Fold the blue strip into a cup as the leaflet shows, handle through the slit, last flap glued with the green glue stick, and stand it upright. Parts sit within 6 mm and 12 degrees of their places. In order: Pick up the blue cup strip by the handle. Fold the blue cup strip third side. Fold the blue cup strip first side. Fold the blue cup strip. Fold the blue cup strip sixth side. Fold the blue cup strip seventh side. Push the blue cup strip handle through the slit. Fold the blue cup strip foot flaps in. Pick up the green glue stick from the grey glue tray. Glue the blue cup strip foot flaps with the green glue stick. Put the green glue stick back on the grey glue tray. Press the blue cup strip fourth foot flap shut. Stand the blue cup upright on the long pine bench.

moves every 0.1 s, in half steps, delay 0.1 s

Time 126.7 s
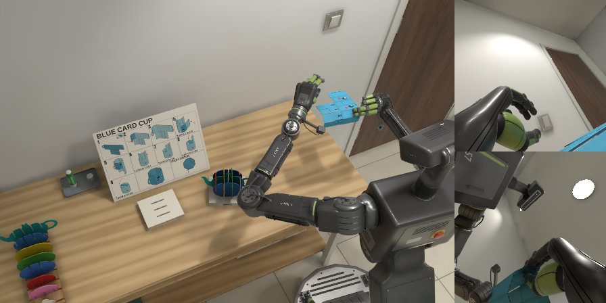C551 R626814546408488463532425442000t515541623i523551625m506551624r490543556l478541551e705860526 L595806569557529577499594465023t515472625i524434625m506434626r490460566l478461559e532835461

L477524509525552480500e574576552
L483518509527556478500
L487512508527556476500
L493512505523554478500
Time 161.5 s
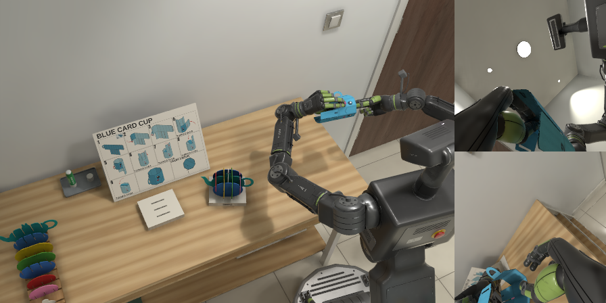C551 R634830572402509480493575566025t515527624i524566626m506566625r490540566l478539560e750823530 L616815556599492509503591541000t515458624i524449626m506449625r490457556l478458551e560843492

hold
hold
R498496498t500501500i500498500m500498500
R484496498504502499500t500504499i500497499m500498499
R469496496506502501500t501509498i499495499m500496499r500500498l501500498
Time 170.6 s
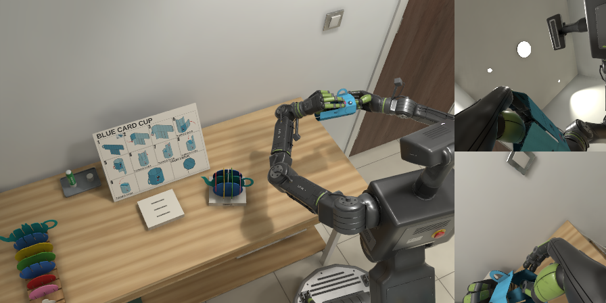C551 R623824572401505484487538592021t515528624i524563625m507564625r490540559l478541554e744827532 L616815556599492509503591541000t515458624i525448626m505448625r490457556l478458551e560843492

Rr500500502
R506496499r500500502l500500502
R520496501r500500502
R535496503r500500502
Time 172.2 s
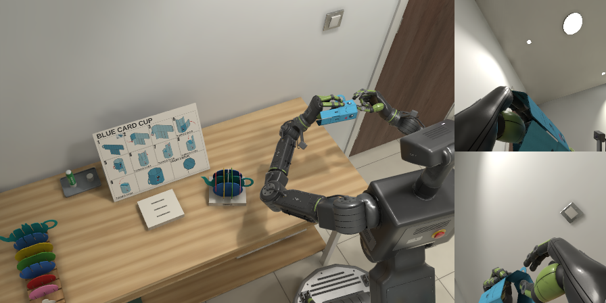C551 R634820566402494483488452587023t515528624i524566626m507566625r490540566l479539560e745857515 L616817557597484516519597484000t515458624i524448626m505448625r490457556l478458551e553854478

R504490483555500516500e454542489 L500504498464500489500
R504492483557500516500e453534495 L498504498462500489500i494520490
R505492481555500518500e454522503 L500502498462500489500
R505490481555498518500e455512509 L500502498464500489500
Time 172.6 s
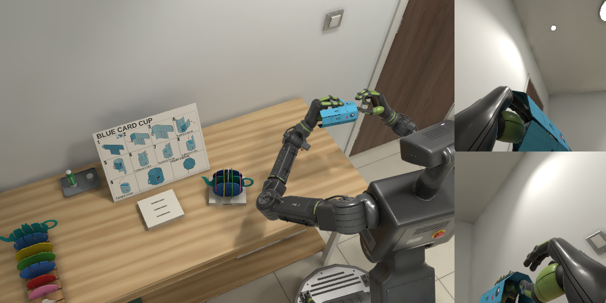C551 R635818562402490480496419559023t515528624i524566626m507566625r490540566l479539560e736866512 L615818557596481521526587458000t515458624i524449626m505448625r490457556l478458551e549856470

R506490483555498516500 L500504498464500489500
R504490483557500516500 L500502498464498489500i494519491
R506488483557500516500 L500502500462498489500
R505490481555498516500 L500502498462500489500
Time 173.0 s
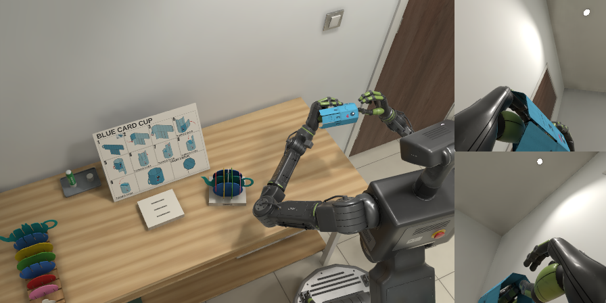C551 R636817559404487475508402520023t515528624i524566626m507566625r490540566l479539560e727867515 L615819558594480527533569436000t515458624i524449626m505448625r490457556l478458551e547858464

R505490481555498516500 L500502498464500489500i494521490
R505490481555498516500 L500502498464500489500
R506488483557500516500 L500500500464500489500
R504490487544500512500 L502502498471500492500i493519491
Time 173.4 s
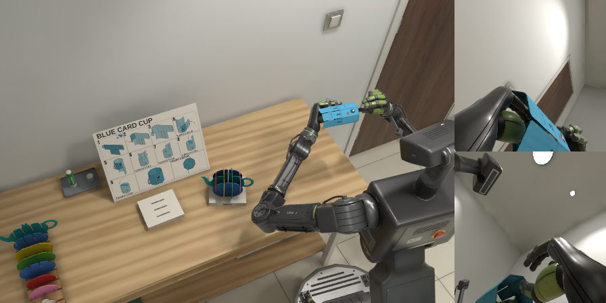C551 R637815555406487469520404479023t515528624i524566626m507566625r490540566l479539560e719863521 L615820558593481532537545419000t515458624i525449626m505448625r490457556l478458551e545859460

R503494492521498505500
R501498496504498501500
hold
hold
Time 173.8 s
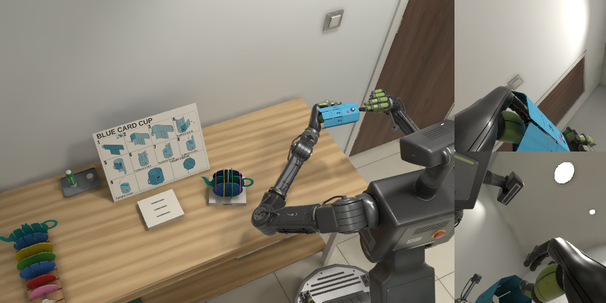C551 R637814553406489467525412460023t515528624i524566626m507566625r490540566l479539560e716860525 L615820558592482534538533414000t515458624i526449626m505448625r490457556l478458551e546860458

hold
R489502496498500498500t500501500i500498500
R479506493497502496500i500499500m500499500
R474504490
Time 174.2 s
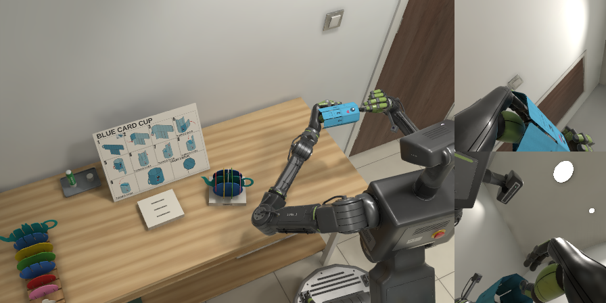C551 R636815553406489467524411462022t515528624i524565626m507566625r490540566l479539560e716860524 L615820558592482534538533414000t515458624i526449626m505448625r490457556l478458551e546860458

R474498490
R472496488
R474496488
R487496492
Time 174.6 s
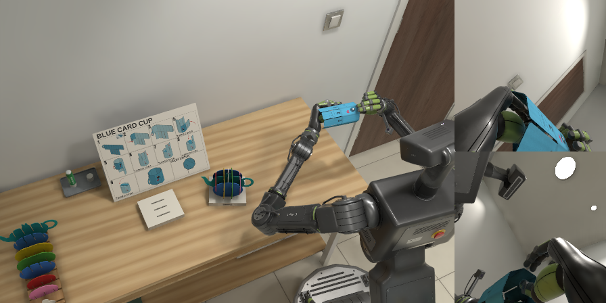C551 R629815551406490467523411462021t515529624i524565626m507565625r490540566l479539560e713861524 L615820558592482534538533414000t515458624i526449626m505448625r490457556l478458551e546860458

R497496496
hold
Rt500505500i500494500m500495500
hold
Ri500494500m500495500
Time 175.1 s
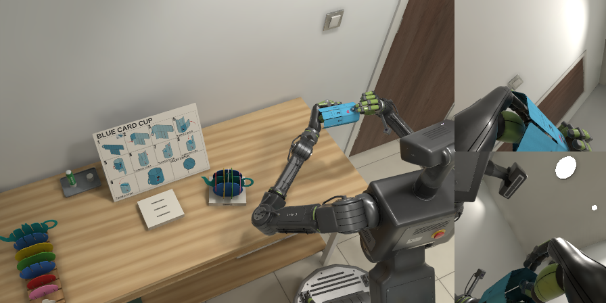C551 R628815551406490468523411462019t515530624i524564626m507564625r490540566l479539560e712861524 L615820558592482534538533414000t515458624i526449626m505448625r490457556l478458551e546860458

Rt500504500i500493499m500495500
Rt500504500i500494500m500495500
Rt500504500i500494500m500495500 Li492520490
Rt500504500i500495500m500495500
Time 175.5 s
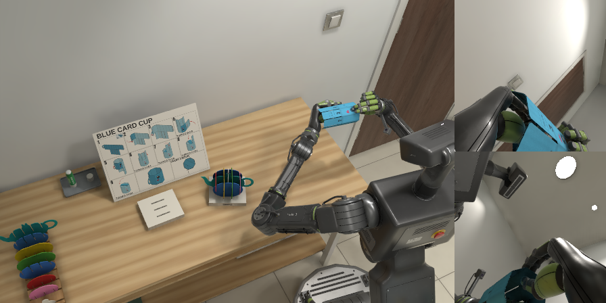C551 R628815551406490468523411462006t515535624i524555626m507557625r490540566l479539560e712861524 L615820558592482534538533414000t515458624i526449626m505448625r490457556l478458551e546860458

Rt500504500m500495500
Rt500504500i500498499
Rt500506498i499495498m499497498
Rt502521491i497488495m499491494r500501498l500500498
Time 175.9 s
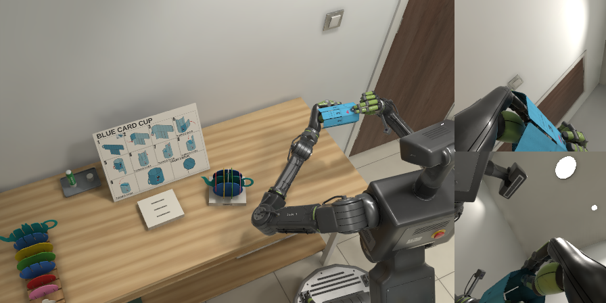C551 R628815551406490468523411462000t515539625i524552626m507552626r490540566l479539560e712861524 L615820558592482534538533414000t515458624i525449626m505448625r490457556l478458551e546860458

Rt504533482i495482492m498484490r500500497l500500497
Rt505536479i494481490m498483489r500500497l501500497
Rt505535480i494480490m498483489r500500497l501501497 Lt503482493i496511496m500509496
Ri495479490r500500497 Lt499500500i500501500m500501500
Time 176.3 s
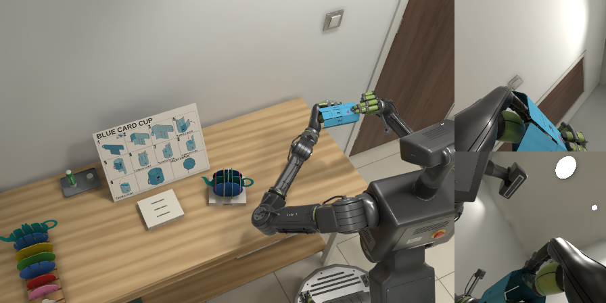C551 R628815551406490467523411462000t515541623i523551626m507551625r490540563l479539557e712861524 L615820558592482534538533414000t515458624i525449626m505448625r490457556l478458551e546860458

Rr500500497l500500498 Lt500502500i500498500m500498500
Rr500500497l500500498 Lt500503500i500496500m500496500
Lt501509499i500487499m500489499r500501502l500501501
Rr500501498l500501498 Lt501511500i500486499m501490500r500500504l501503503
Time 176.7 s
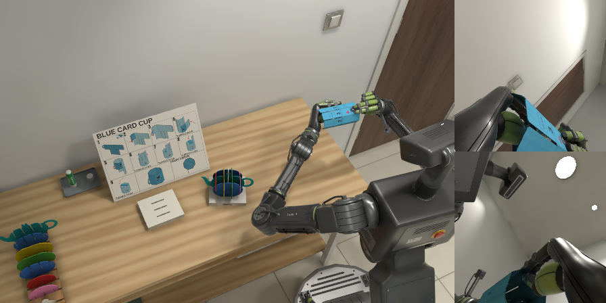C551 R628815551406490467523411462000t515541624i524551626m506551625r490540559l479540554e712861524 L615820558592482534538533414001t514462624i524447626m505445625r490457556l478458551e546860458

Lt501508500i499487498m501494500r500501504l501502505
Lt500502500i499496499r500503504
Rr499501498l500501499 Lm501500500r500502504l500500502
Lt500499500i500502500r500501505l500499503
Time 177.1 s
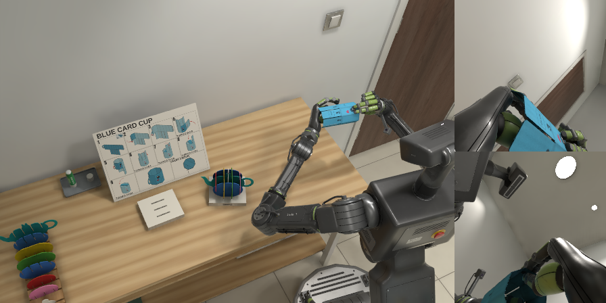C551 R628815551406490468523411462000t515541624i524550626m506551625r490541558l479540552e712861524 L615820558592482534538533414020t515471624i524434625m505437625r490460561l479461555e546860458

L491498495t500513500i500488500m501487500
Rr500502499l500501499 L472502488t500525500i500476500m500477500l500500503
L457506482t500525500i500476500m500476500
L452506479m500484500
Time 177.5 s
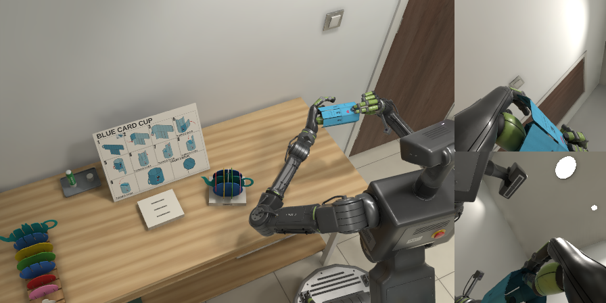C551 R628815551406490468523411462000t515541624i524550626m506551625r490542556l478542551e712861524 L611821557592482534538533414052t515487624i524418625m506420625r490460566l478460559e543858456

L451506481i500495500m500493500l501500501
L449506481
L449506481
L451506481
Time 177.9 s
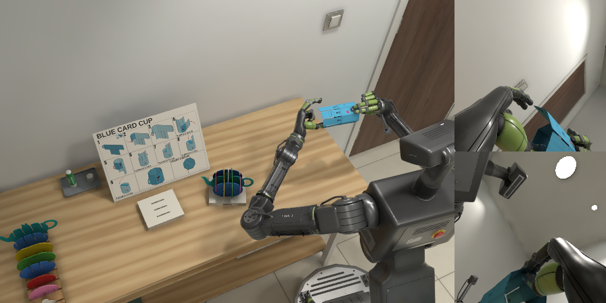C551 R628815551406490468523411462000t515541624i524550626m506551625r490543556l478542551e712861524 L599823553592482534538533414073t515497624i524409625m506409625r490460566l479461560e536850449

L456506478498500498500
L462508473494502499500
L471510468488504498500
L476510463483506496500
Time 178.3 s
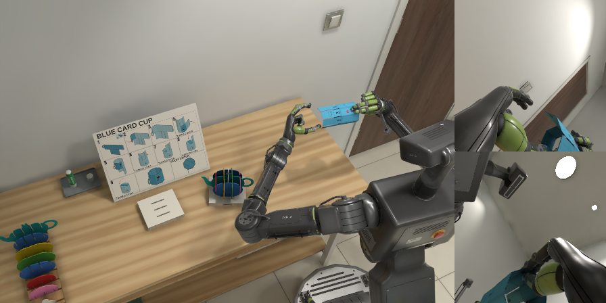C551 R628815551406490468523411462000t515541624i524550626m506551625r490543556l478542551e712861524 L590825548592483534538530412073t515497624i524409625m506409625r490460566l479461560e530843442

L487514464481506495500
L496510470485506496500
L510506482490504497500
L526500496
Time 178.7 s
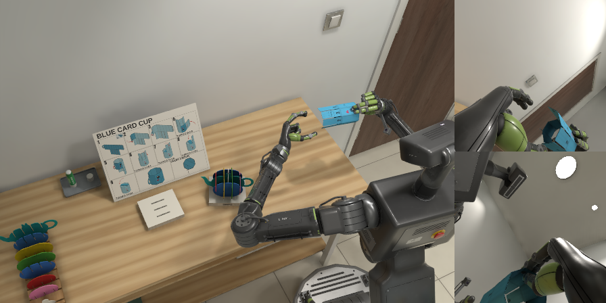C551 R628815551406490468523411462000t515541624i524550626m506551625r490543556l478542551e712861524 L587828541593484532535517408073t515497624i524409625m506409625r490460566l479461560e526834434

L529500502
L516498502
hold
hold
